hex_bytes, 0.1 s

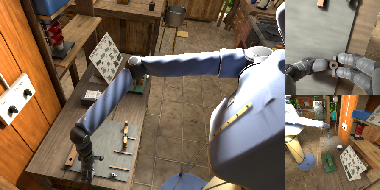R -224 1103 415, 0 100 -5, -2 -5 -100, 18, tips 0 -21 158, 15 19 160, -15 19 160. Base. Camera 1116, 5 73 69, 100 -7 0

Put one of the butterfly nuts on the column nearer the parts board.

800800800800800800EFE8008207FF8007E57FF8007E57FF800800800
